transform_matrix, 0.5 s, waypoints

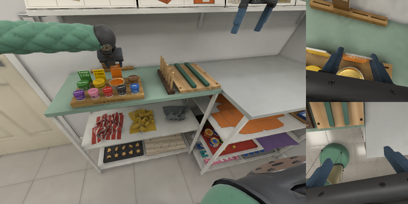R 505 -542 309, 0 0 -100, 0 -100 0, 110. L 792 -40 117, 61 -9 -79, -14 -99 0, 57. Base. Camera 138 -32 399, 70 -25 -67, -34 -94 0
right matrix: 1.000 0.000 -0.002 0.505 0.000 -1.000 0.002 -0.542 -0.002 -0.002 -1.000 0.309; gripper: 0.110
left matrix: 0.780 -0.140 0.610 0.792 -0.110 -0.990 -0.087 -0.040 0.616 0.001 -0.788 0.117; gripper: 0.057
base: 0.000 0.000 0.000

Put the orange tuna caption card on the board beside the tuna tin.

left matrix: 0.769 -0.139 0.624 0.791 -0.105 -0.990 -0.091 -0.039 0.630 0.004 -0.776 0.114; gripper: 0.048
